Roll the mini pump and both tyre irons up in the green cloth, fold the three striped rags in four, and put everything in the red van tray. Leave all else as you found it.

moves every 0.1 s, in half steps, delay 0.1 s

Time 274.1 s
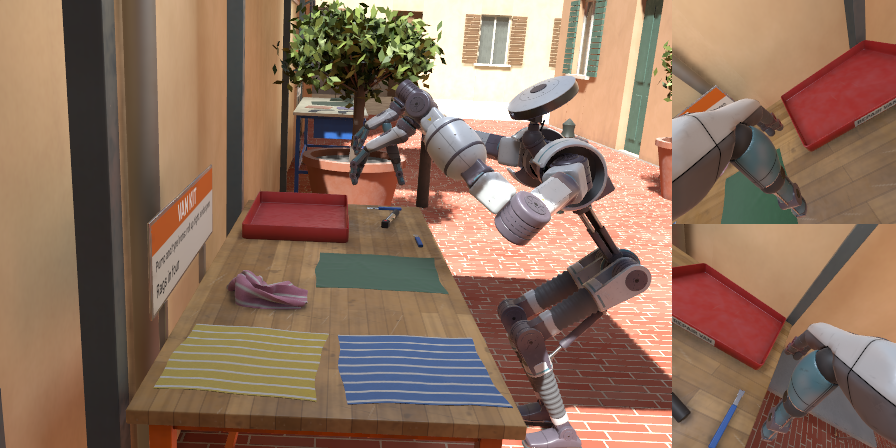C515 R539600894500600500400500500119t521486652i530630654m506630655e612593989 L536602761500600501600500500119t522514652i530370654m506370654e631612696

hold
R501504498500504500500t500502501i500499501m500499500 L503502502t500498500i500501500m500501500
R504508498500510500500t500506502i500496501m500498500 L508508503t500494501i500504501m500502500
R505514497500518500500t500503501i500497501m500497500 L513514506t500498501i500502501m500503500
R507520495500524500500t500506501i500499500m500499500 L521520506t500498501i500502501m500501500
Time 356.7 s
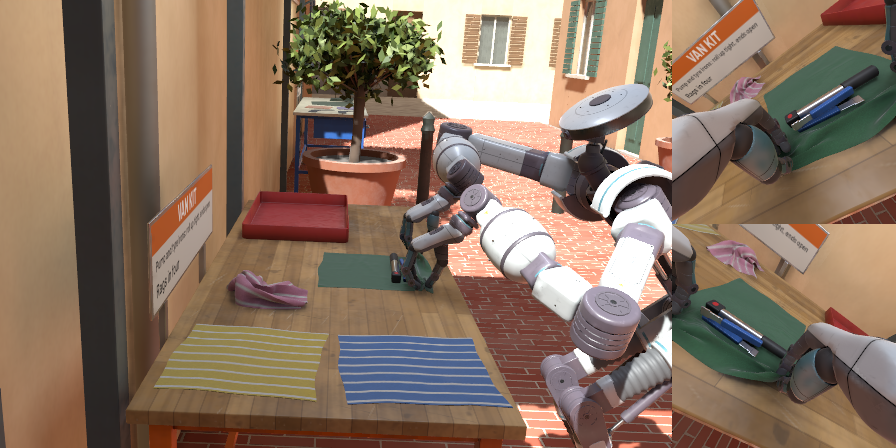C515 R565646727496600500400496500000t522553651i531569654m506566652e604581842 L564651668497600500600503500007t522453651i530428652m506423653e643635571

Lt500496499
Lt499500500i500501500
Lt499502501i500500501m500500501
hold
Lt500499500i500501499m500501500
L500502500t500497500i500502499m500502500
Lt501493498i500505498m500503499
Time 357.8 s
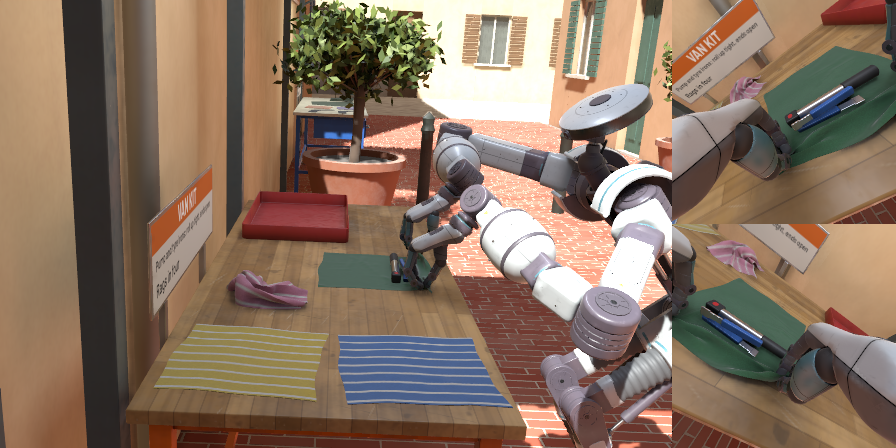C515 R566646727496600500400496500000t522553651i531569654m506566652e604581842 L564651668497600500600503500000t522448650i529431653m506431652e643635571

L498504499t503483493
Lm501502500
Lt503482493i499514495
Lm500503500
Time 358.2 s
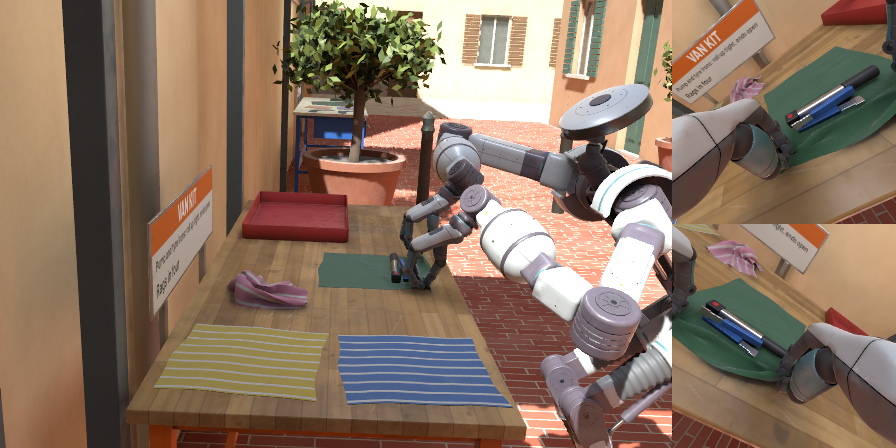C515 R566646727496600500400496500000t522553651i531569654m506566652e604581842 L564651668496600500600504500000t522447650i530431653m506433651e643635571

Li499515494m500503499
Lt503481492
Lm500503499
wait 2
L500504500i500516494
L500500500
L500496500
L500492500t503480492
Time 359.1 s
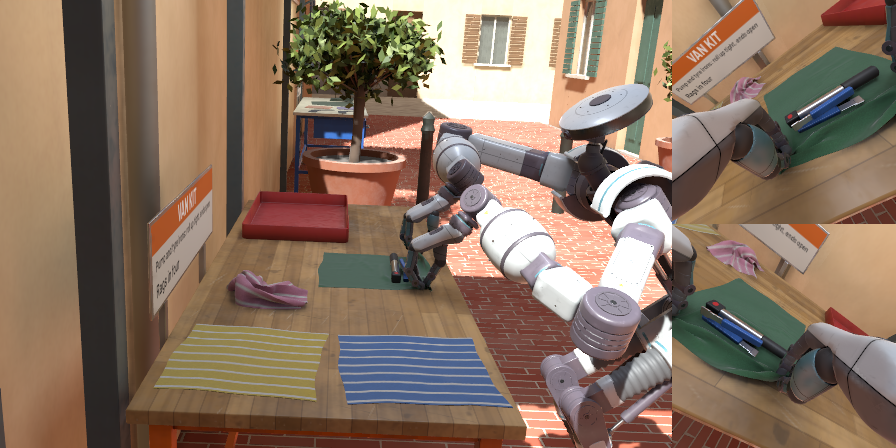C515 R565646727496600500400496500000t522553651i531569654m506566652e604581842 L564651668497600500600503500000t521447651i530432654m506434652e643635571

L499488502m500504498
L500486503
L500486503
L500488500i499517493
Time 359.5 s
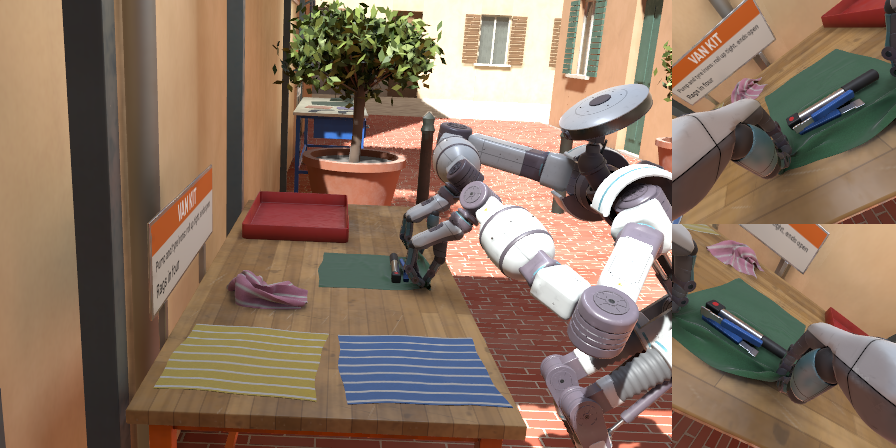C515 R565646727496600500400496500000t522553651i531569654m506566652e604581842 L564648668496600500600504500000t521447651i530432654m505433652e642634572

L500492500
L500494500
hold
hold
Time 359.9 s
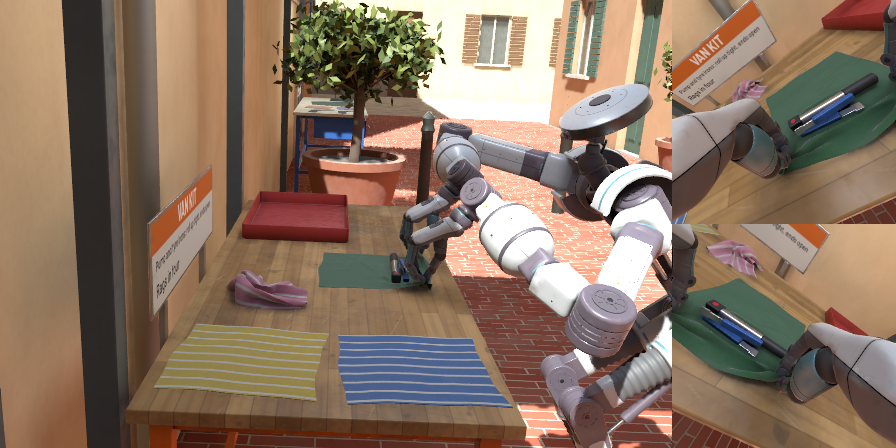C515 R565646727496600500400496500000t522553651i531569654m506566652e604581842 L564647668497600500600503500000t521447651i529432654m505434652e641634572

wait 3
R496496499 L497496500
R490494500500500497500 L492492501501500498500
R486490499 L487490500
R483488499500500497500 L484488500501500496500
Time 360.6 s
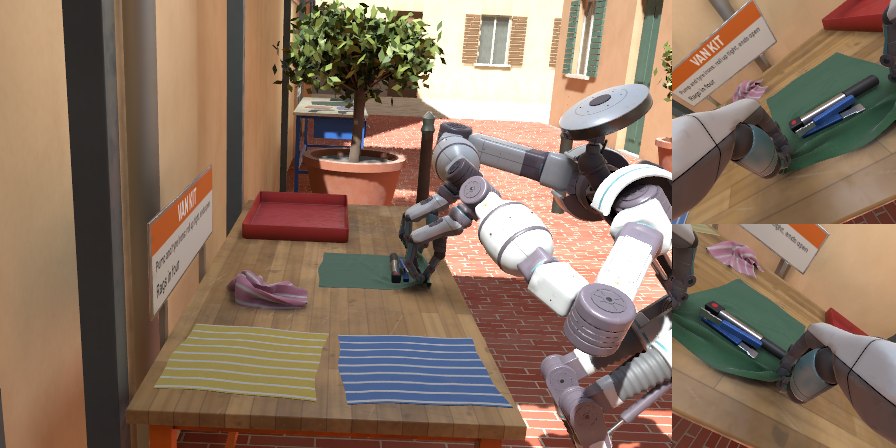C515 R564645727497600500400497500000t522553651i531569654m506566652e604580842 L563645668497600500600503500000t521447651i529432654m505434652e640634573

R480488500501500496500 L483488502499500494500
R480492500501500496500 L482490501
R478494498501500496500 L479494501501500496500
R477494500499500494500 L479494501499500494500e481494511
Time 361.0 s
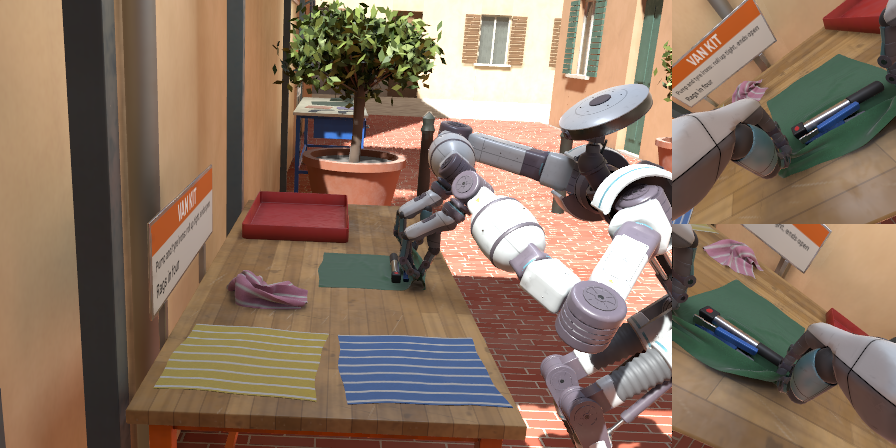C515 R560643726500600500400500500000t522553651i531569654m506566652e604579841 L559643669500600500600500500000t521447651i529432654m505434652e636633575

R477494500499500494500 L479494501499500494500e481492511
R476494501499500494500 L479494501499500494500e481494511
R477496500499500494500 L477496500499500494500
R476496499499500494500 L477498500499500494500
